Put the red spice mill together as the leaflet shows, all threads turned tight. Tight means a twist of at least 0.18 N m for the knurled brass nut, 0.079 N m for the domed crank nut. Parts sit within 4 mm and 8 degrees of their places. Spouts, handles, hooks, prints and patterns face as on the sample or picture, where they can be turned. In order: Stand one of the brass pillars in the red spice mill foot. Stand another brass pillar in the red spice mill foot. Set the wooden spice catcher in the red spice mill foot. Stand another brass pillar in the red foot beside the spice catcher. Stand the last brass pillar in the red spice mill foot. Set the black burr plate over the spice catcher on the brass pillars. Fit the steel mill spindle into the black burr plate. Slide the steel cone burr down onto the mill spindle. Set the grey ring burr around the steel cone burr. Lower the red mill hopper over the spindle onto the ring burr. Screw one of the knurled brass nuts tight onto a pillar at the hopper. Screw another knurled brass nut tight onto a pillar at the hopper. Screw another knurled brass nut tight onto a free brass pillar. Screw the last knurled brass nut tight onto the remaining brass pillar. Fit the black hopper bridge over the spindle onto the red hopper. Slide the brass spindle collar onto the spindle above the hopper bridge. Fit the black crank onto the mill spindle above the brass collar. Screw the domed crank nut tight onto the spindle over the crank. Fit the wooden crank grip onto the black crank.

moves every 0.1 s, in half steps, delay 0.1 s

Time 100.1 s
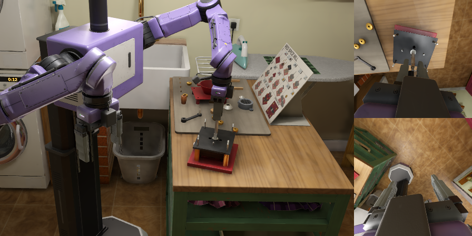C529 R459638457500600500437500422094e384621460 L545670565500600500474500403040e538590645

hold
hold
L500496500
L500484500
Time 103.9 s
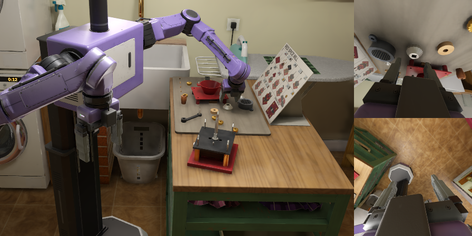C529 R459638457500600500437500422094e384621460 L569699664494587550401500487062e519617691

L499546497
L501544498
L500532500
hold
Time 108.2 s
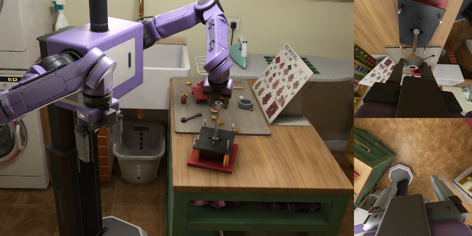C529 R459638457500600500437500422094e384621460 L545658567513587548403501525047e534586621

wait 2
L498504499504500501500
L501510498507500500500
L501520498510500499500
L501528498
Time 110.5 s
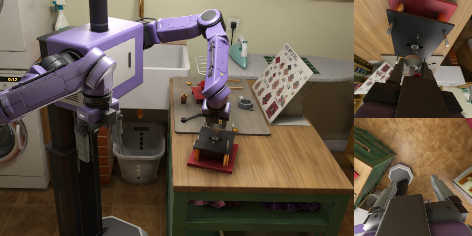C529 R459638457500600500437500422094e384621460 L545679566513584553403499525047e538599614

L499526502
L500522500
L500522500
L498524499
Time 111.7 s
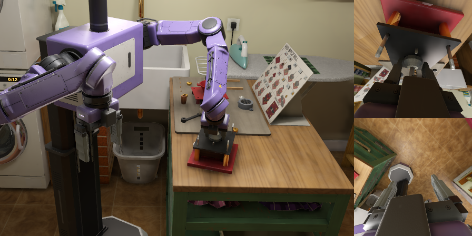C529 R459638457500600500437500422094e384621460 L545689566514584553403500525068e538605612

hold
L500496500
L500480500e502494508
L502462501
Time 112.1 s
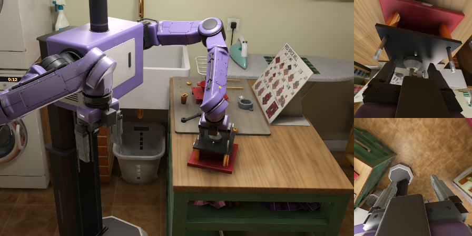C529 R459638457500600500437500422094e384621460 L545690567514584553403500525085e539605612

L500434500
L500410500
L500394500e486436514
L499392502e483438518
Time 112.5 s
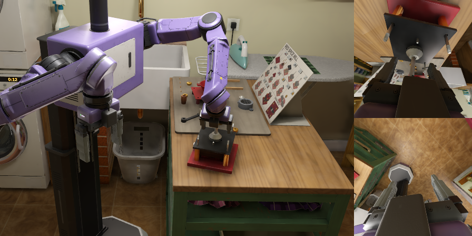C529 R459638457500600500437500422094e384621460 L546679566514584552403500526085e538598614

L501398506e482442519
L508412517
L525454553502498501500
L542500596499496502500e518502592
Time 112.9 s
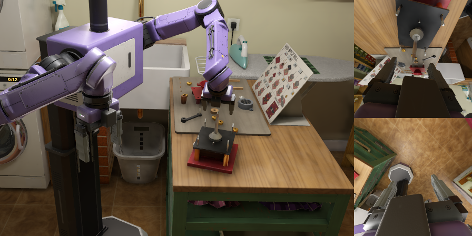C529 R459638457500600500437500422094e384621460 L546660567514584552403500526085e535587618

L553534625499496502500e526528619
L560546637499496502500e521540627
L560550637500496500500e510544625
L558548636500496500500e500548623
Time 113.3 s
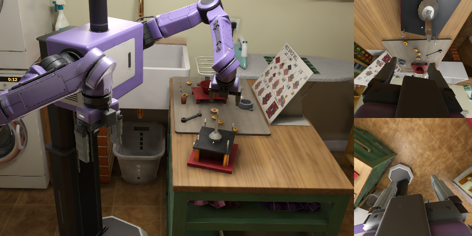C529 R459638457500600500437500422094e384621460 L555663587512585552403500524085e538590638

L558546633498496499500e489550620
L558548636500496500500e480554616
L560550637500496500500e472556609
L562550638500496500500e466554598
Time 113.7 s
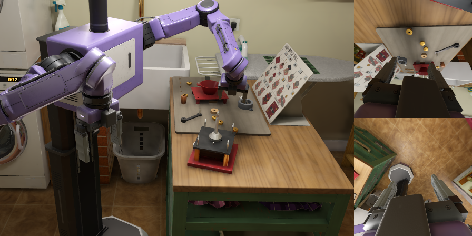C529 R459638457500600500437500422094e384621460 L565672612511585551402500521085e537599660

L562550638498496499500e460550589
L560548637498496499500e456546579
L558546636498496499500e456542569
L560546637500496500500e459538557
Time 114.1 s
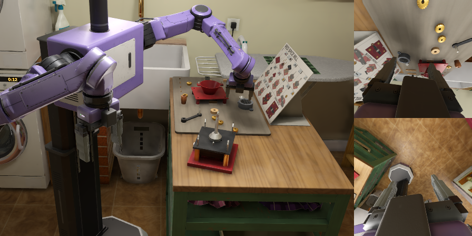C529 R459638457500600500437500422094e384621460 L577681637509586550402499518085e530609678

L562548638500496500500
L559550634501496498500
L547552606499496497500
L533552573
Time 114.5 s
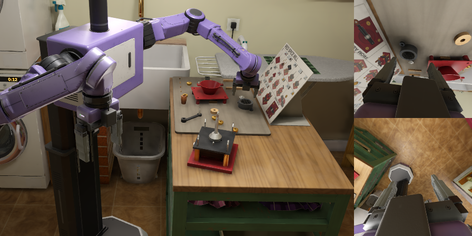C529 R459638457500600500437500422094e384621460 L587690662507587549401499515085e523615686

L519540537
L508524513
L503510502
hold
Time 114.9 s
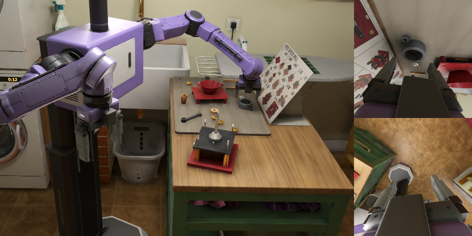C529 R459638457500600500437500422094e384621460 L592697671507587549401500514085e523616686

hold
L500500500
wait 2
L500516500
L501534498
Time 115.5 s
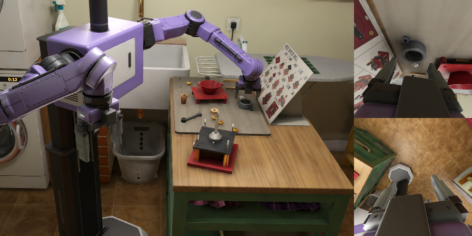C529 R459638457500600500437500422094e384621460 L592698671507587549401500514085e523616686

L500546500
L500544500
L500528500
hold
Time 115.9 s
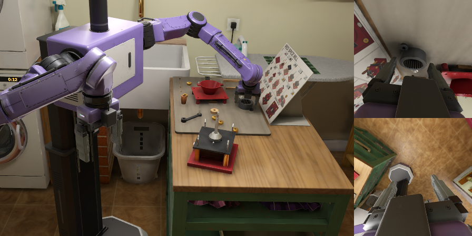C529 R459638457500600500437500422094e384621460 L592705671507587550401500514085e526617684

hold
hold
L500500500500500500460
L501500498500500500460
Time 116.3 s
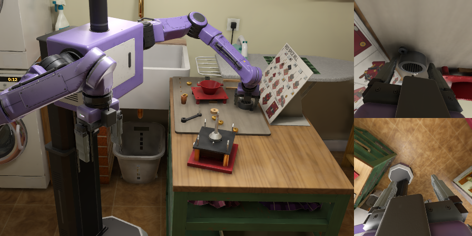C529 R459638457500600500437500422094e384621460 L592706671507587550401500514085e526618683

L500500500500500500460
L500500500500502500490
L500492500500500500490
L500476500500500500490
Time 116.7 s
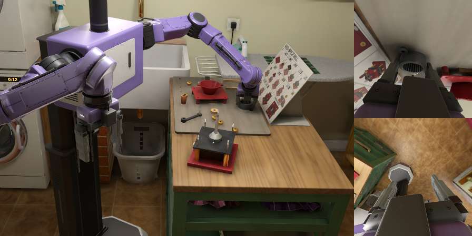C529 R459638457500600500437500422094e384621460 L592706671507587549401500514068e526618683

L500452500
L500428500
L498412499
L499408497e481494521
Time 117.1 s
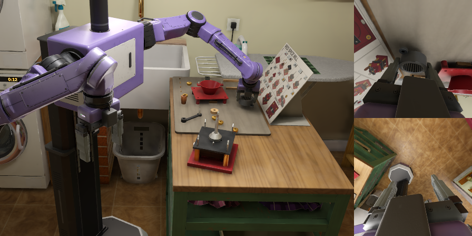C529 R460638457500600500437500422094e384621460 L592700671507587549401500515069e524616686

L499408497
L500410500
L502408501
L500408500
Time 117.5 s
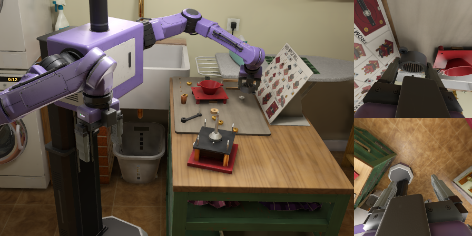C529 R459638457500600500437500422094e384621460 L592683671507587549401500515069e520615689

L500408500
L498408499
L497414491502502501500
L491422474500506500500
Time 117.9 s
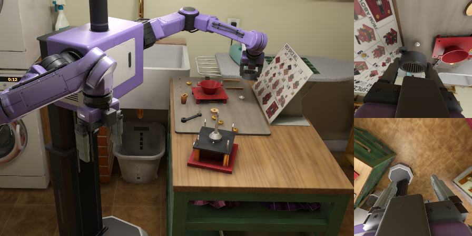C529 R459638457500600500437500422094e384621460 L592667671507587549401500515069e518613691

L480438451500510500500
L468456426500516500500
L455474398502522501500
L447488378502528501500
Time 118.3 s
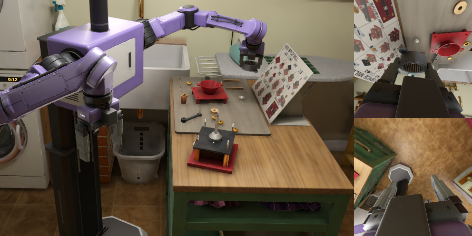C529 R459638457500600500437500422094e384621460 L589655664510587548402500520069e518610690

L442494364500530500500e528478468
L439498361500530500500e534474460
L438498359500530500500e539468449
L438500359499530502500e544460435
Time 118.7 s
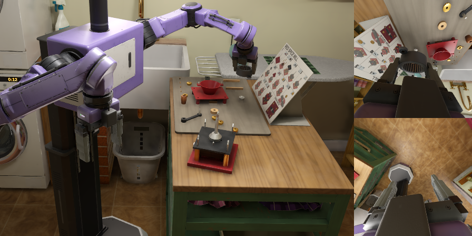C529 R459638457500600500437500422094e384621460 L579654641519586547407500538069e523606686

L438498359499532502500e544458428
L436500358499532502500e544458416
L436500358500532500500e543462404
L436500358500532500500e539464396
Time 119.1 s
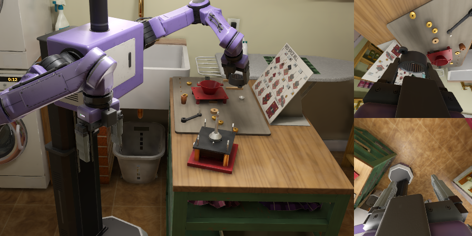C529 R459638457500600500437500422094e384621460 L568654615527586542416500555069e531599673

L438498359500532500500e533468390
L436498358499530502500e527474381
L438500359497530501500
L438504362497530501500
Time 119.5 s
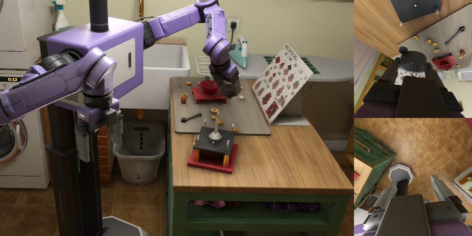C529 R459638457500600500437500422094e384621460 L557654590535586536429499570069e537593653

L447516385497526501500e508502395
L463538419500518500500e509522422
L479562457500510500500
L490578483
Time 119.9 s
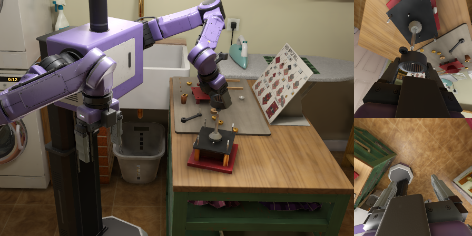C529 R459639456500600500437500422094e384621460 L547657568541586530441500581069e539592633

L498582496
L498578499e514554493
L498566499e512550496
L497552501e508538496
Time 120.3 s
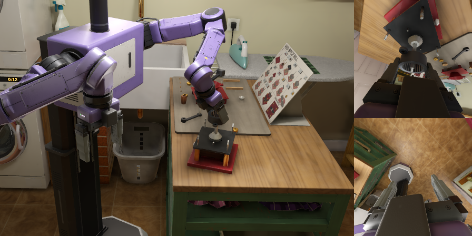C529 R459638457500600500437500422094e384621460 L547671566541586529442500582069e541601629

L497536501e504520498
L497524501e502514497
L498512499e501508498
L498506499e502506501
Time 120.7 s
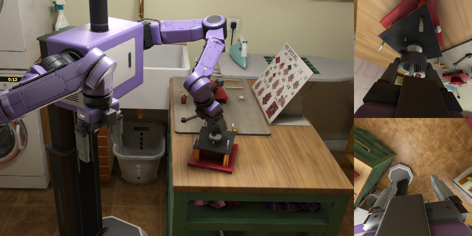C529 R459638457500600500437500422094e384621460 L546679566541586529442500582069e542606628

hold
hold
hold
hold
hold
